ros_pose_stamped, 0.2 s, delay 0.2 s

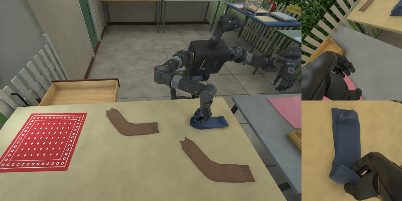R 524 -252 184, -34 -36 -87, 60 63 -49, 10, tips 15 33 125, 21 59 125, 4 57 125, -12 53 122, -27 55 109. L 447 332 294, 0 0 -100, -90 43 0, 40, tips 15 -20 124, 21 -74 125, 4 -74 125, -12 -75 122, -28 -76 109. Base. Camera 1008 -661 902, -68 14 -72, 18 98 2
right_pose: {position: {x: 0.5244, y: -0.2519, z: 0.1844}, orientation: {x: -0.359, y: -0.898, z: 0.239, w: 0.091}}
right_gripper: {position: 0.0100}
right_thumb: {thumb_x: 0.0154, thumb_y: 0.0329, thumb_z: 0.1247}
right_index: {index_x: 0.0207, index_y: 0.0591, index_z: 0.1251}
right_middle: {middle_x: 0.0038, middle_y: 0.0566, middle_z: 0.1251}
right_ring: {ring_x: -0.0121, ring_y: 0.0531, ring_z: 0.1221}
right_little: {little_x: -0.0272, little_y: 0.0545, little_z: 0.1094}
left_pose: {position: {x: 0.4466, y: 0.3317, z: 0.2939}, orientation: {x: -0.536, y: 0.844, z: 0.000, w: 0.001}}
left_gripper: {position: 0.0395}
left_thumb: {thumb_x: 0.0153, thumb_y: -0.0198, thumb_z: 0.1245}
left_index: {index_x: 0.0208, index_y: -0.0743, index_z: 0.1252}
left_middle: {middle_x: 0.0040, middle_y: -0.0744, middle_z: 0.1254}
left_ring: {ring_x: -0.0123, ring_y: -0.0751, ring_z: 0.1217}
left_little: {little_x: -0.0277, little_y: -0.0762, little_z: 0.1094}
base: {forward: 0.0000, left: 0.0000, turn_left: 0.000}

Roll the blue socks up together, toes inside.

right_pose: {position: {x: 0.5410, y: -0.2335, z: 0.1805}, orientation: {x: -0.261, y: -0.891, z: 0.358, w: 0.100}}
right_gripper: {position: 0.0070}
right_thumb: {thumb_x: 0.0155, thumb_y: 0.0351, thumb_z: 0.1236}
right_index: {index_x: 0.0207, index_y: 0.0585, index_z: 0.1250}
right_middle: {middle_x: 0.0040, middle_y: 0.0562, middle_z: 0.1244}
right_ring: {ring_x: -0.0120, ring_y: 0.0528, ring_z: 0.1220}
right_little: {little_x: -0.0271, little_y: 0.0545, little_z: 0.1094}
left_pose: {position: {x: 0.4466, y: 0.3320, z: 0.2938}, orientation: {x: -0.536, y: 0.844, z: 0.000, w: 0.001}}
left_gripper: {position: 0.0398}
left_thumb: {thumb_x: 0.0152, thumb_y: -0.0199, thumb_z: 0.1245}
left_index: {index_x: 0.0210, index_y: -0.0746, index_z: 0.1254}
left_little: {little_x: -0.0277, little_y: -0.0763, little_z: 0.1094}
